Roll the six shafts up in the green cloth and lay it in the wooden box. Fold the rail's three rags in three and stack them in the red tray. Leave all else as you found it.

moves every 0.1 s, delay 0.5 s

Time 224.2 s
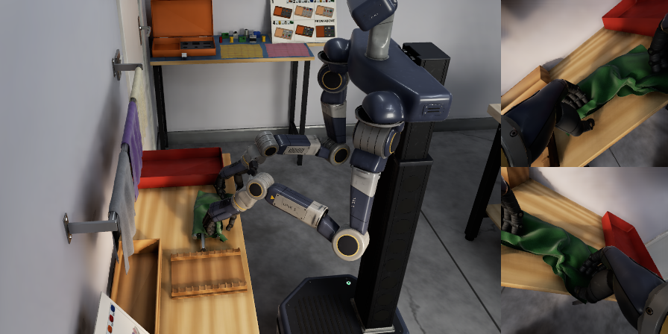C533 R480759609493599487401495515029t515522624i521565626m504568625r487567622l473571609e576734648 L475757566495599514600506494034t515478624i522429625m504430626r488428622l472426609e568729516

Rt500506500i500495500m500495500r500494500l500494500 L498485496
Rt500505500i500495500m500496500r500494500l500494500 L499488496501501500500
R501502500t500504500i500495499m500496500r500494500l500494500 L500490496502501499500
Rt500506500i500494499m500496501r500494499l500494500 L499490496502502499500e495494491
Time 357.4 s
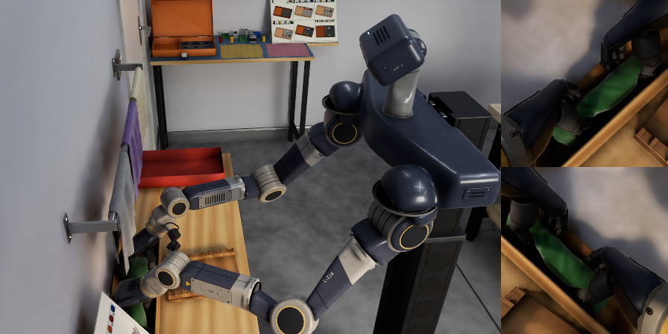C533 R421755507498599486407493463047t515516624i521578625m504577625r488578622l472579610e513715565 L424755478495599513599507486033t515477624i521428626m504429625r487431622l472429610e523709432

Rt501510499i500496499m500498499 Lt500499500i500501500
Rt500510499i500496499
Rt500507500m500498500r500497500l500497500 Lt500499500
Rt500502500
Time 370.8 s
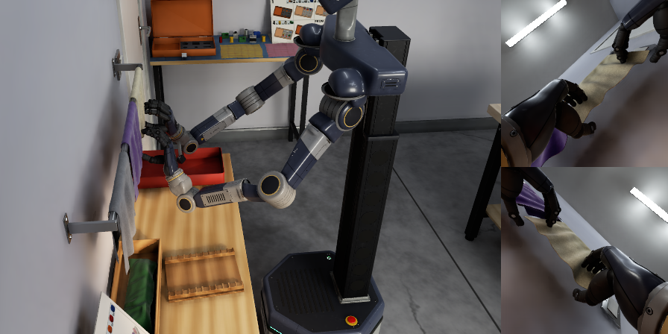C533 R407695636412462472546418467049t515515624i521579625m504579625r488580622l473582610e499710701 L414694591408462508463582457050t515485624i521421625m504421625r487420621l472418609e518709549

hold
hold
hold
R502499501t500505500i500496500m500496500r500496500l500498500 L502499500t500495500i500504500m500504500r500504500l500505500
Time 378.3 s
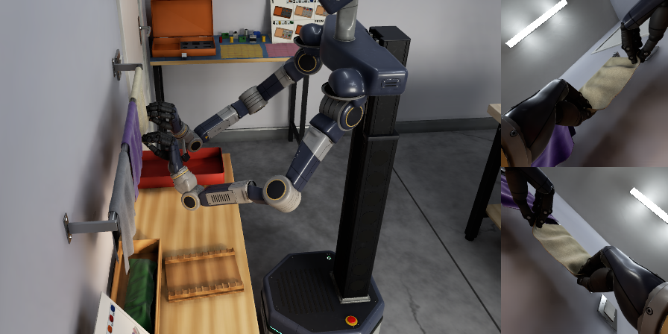C533 R412694637411463472545417467000t516541625i521553626m504549626r488547622l472549609e504713707 L418693592407463506464583457000t515460625i522448626m504451626r487453621l472451609e524712545

R519483502499504490500 L518485502503496490500
R517483502498504490500e528517491 L516484502503496491500
R516482502498504490500e528518484 L515483501504495491500
R516481502498505490500 L515481501504495490500
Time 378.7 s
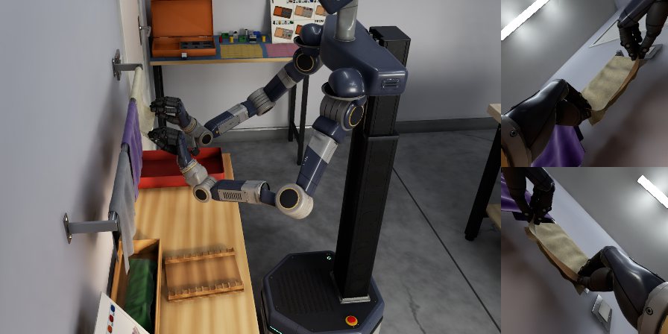C533 R419689638406473478533412466000t516541626i521553626m504549627r488547622l472549609e516719713 L425688592404473500476588459000t514459625i521448626m504450626r487453621l472451609e536717542

R516481502498505490500 L516480502504496490500
R514483501498504490500 L514482501504496491500
R511485501498503491500 L512485501504496492500
R510487501498502492500 L510487501503497493500
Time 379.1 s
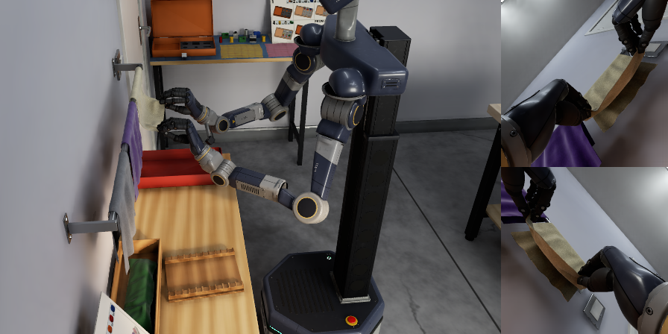C533 R426682639402489485516407466000t516541625i522552626m504549626r488547622l472549609e529726710 L432682593401488493492592462000t514459625i521448626m503451626r487453621l472451609e547724546

R508488502498502493500 L509488501503498494500
R507489502498502494500 L507488500503498494500
R506490501498502494500 L506490499503499494500
R506489501497500492500 L506490499505500492500
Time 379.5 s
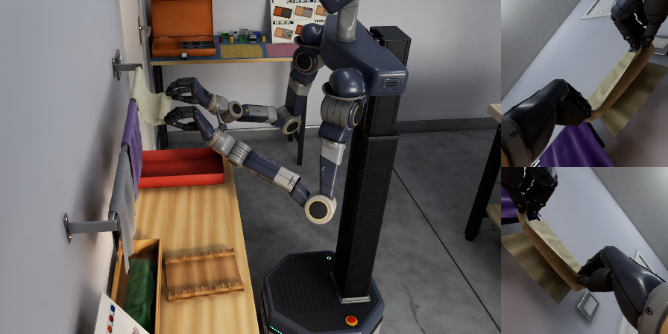C533 R432675640400504491499405468000t516541625i522553626m504549626r488547622l472549609e539733696 L437675593401504486508595469000t514458625i521448626m503451626r487453621l472451609e554732564

R507488501495499489500e480495506 L507488500508501490500
R507488501493498487500e476493506 L507487501510502489500
R507488501491497486500 L507488500511503488500
R506488502490496486500 L507488500512504488500
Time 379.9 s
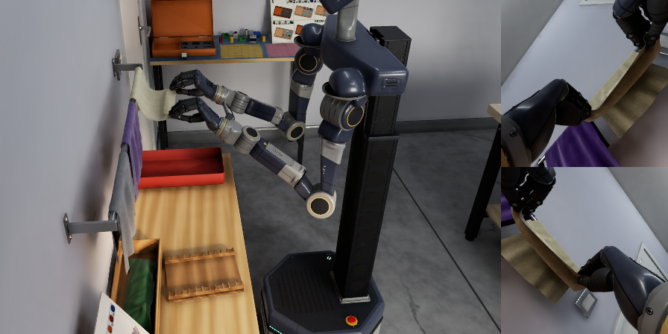C533 R435671641401513493490405471000t516541625i522553626m504549627r488547622l472549609e539733692 L440671593402513484517595474000t514458625i521448626m503450626r487453621l472451609e554733568

R506488502489495487500 L506489500513504489500
R505489501490496489500 L505490500512504490500
R504491501491496490500 L505491500511504492500
R504494501493497492500 L504493499508503494500
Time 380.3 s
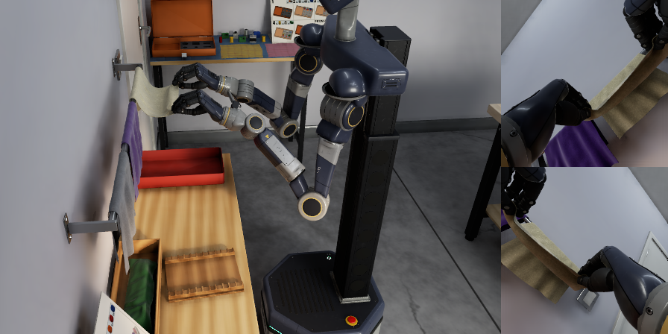C533 R437667641404528490475406478000t516541625i522553626m504549627r488547622l472549609e531731695 L443667593405527488529594484000t514458625i521448626m503451626r487453621l472451609e547730561

R503496501496498495500 L503495499505502496500
R502497500498499498500 L502497500
L501499500501500500500
hold
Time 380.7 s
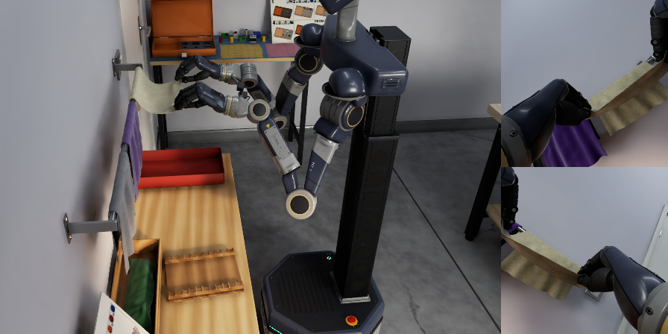C533 R440662641413545478456411490000t516542625i522553626m504549627r488547622l472549609e518725697 L445663594411545502545589500000t514458624i521447626m503450626r487453621l472451609e535723554

hold
hold
hold
hold
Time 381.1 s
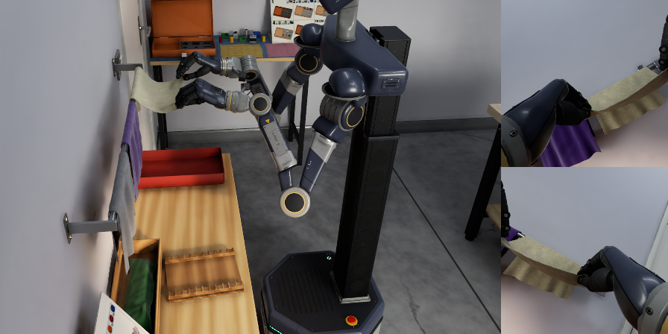C533 R441661641417549473450413494000t516542625i522553626m504549627r488547622l472549609e515724697 L446661594413549508550587505000t514457624i521447626m503450626r487453621l472451609e533721553

hold
hold
hold
hold
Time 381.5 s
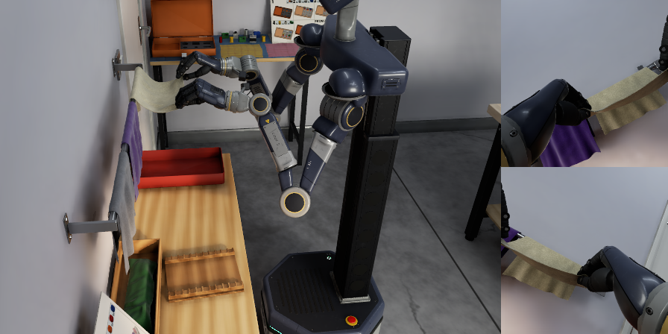C533 R441661641417549473450413494000t516542625i522553626m504549627r488547622l472549609e515724697 L446661594413549508549587506000t513458624i521448626m503450626r487453621l472451609e533722553

hold
hold
hold
hold
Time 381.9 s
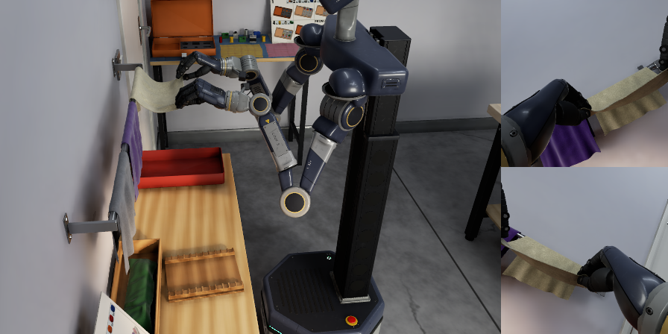C533 R441661641417549473450413494000t516542625i522553626m504549627r488547622l472549609e516724697 L446661594413549508549587506000t513458624i521448626m503450626r487453621l472451609e533722553

hold
hold
hold
hold
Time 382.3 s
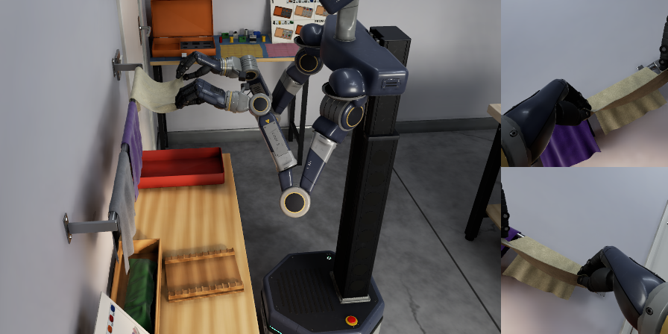C533 R441661641417549473450413494000t516542625i522553626m504549627r488547622l472549609e516724697 L446661594413549508549587506000t513458624i521448626m503450626r487453621l472451609e533722553

hold
hold
hold
hold
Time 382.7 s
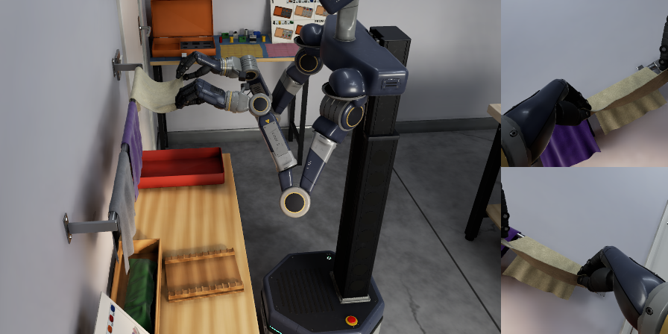C533 R441661641417549473451413494000t516542625i522553626m504549627r488547622l472549609e516724697 L446661594413549508549587506000t513458624i521448626m503450626r487453621l472451609e533722553

hold
hold
hold
hold
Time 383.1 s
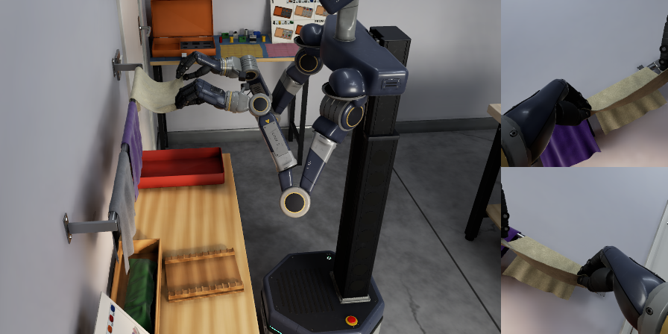C533 R441661641417549473450413494000t516542625i522553626m504549627r488547622l472549609e515724697 L446661594413549508550587506000t513458624i521448626m503450626r487453621l472451609e533722553

hold
hold
hold
hold
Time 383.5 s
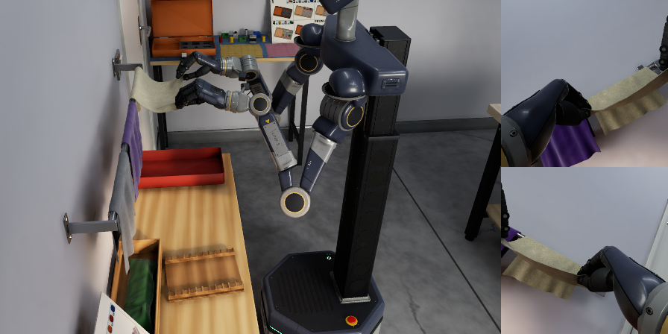C533 R441661641417549473451413494000t516542625i522553626m504549627r488547622l472549609e516724697 L446661594413549508549587506000t513458624i521448626m503450626r487453621l472451609e533722553

hold
hold
hold
hold
